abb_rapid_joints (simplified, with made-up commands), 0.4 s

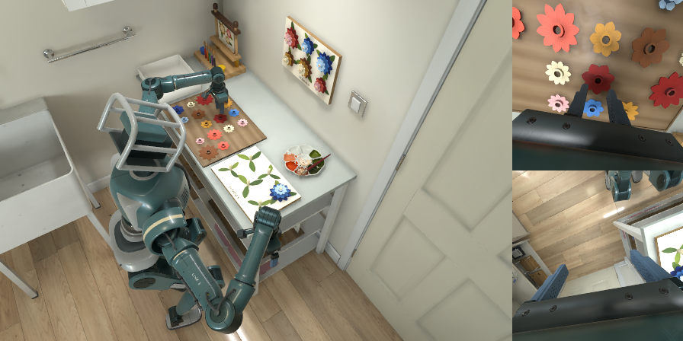R joints 114 81 -93 124 -75 104 -135, 330 -338 182, 0 1 -100, -1 100 1, 110. L joints 88 74 -87 81 90 -91 14, 454 505 78, -1 0 -100, -12 99 0, 34. Torso joints 308. Base. Camera 56 -840 1335, 26 57 -78, 92 -39 2
T_ROB_R: MoveAbsJ [113.9,80.6,-93.2,124.3,-74.6,104.3,-134.9], v10, fine, tool0;
T_ROB_R: g_MoveTo 110.0;
T_ROB_L: MoveAbsJ [88.3,73.9,-87.2,80.7,89.5,-91.3,13.6], v10, fine, tool0;
T_ROB_L: g_MoveTo 33.7;
Set_torso [308.0];
Set_base [0.0,0.0,0.0];

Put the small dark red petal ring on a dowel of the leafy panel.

T_ROB_L: MoveAbsJ [86.5,73.9,-87.7,80.8,89.3,-89.1,13.7], v30, fine, tool0;
Set_base [0.0,-0.1,0.0];
